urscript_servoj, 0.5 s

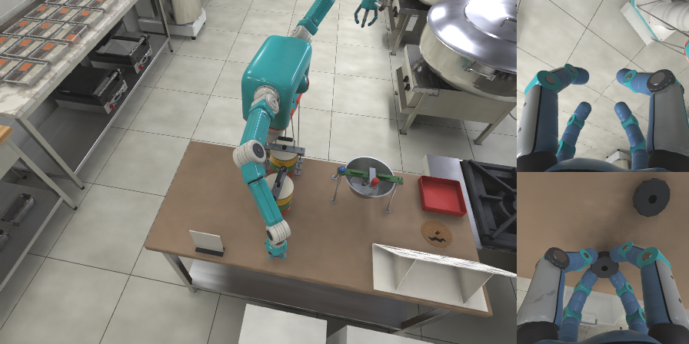R joints 46 99 -90 59 128 -60 -21, 271 -772 29, 0 0 -100, 95 -33 0, 21, tips 0 -16 123, 19 0 123, 0 18 123, -16 0 123. L joints 134 90 -92 100 -51 115 -47, 327 367 448, 0 0 -100, 1 -100 0, 42, tips 0 28 123, 28 0 123, 0 -28 123, -28 0 123. Torso joints 506. Base. Camera 359 -1205 1201, -21 55 -81, 93 36 0
servoj([0.8045, 1.7359, -1.5723, 1.0370, 2.2375, -1.0439, -0.3737]) # right
rq_move(213) # right
set_thumb([0.000, -0.016, 0.123]) # right
set_index([0.019, 0.000, 0.123]) # right
set_middle([0.000, 0.018, 0.123]) # right
set_ring([-0.016, 0.000, 0.123]) # right
servoj([2.3456, 1.5631, -1.6026, 1.7421, -0.8971, 2.0140, -0.8123]) # left
rq_move(170) # left
set_thumb([0.000, 0.028, 0.123]) # left
set_index([0.028, 0.000, 0.123]) # left
set_middle([0.000, -0.028, 0.123]) # left
set_ring([-0.028, 0.000, 0.123]) # left
set_torso([0.506])
set_base([0.000, 0.000, 0.0000])

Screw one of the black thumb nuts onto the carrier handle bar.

servoj([0.9294, 1.9877, -1.4506, 1.3792, 2.0653, -1.1921, -0.1480]) # right
rq_move(242) # right
set_thumb([0.000, -0.005, 0.117]) # right
set_index([0.003, 0.000, 0.115]) # right
set_middle([0.000, 0.003, 0.115]) # right
set_ring([0.001, 0.000, 0.114]) # right
set_thumb([0.000, 0.027, 0.123]) # left
set_index([0.027, 0.000, 0.123]) # left
set_middle([0.000, -0.027, 0.123]) # left
set_ring([-0.027, 0.000, 0.123]) # left
set_base([0.000, 0.000, -0.0001])
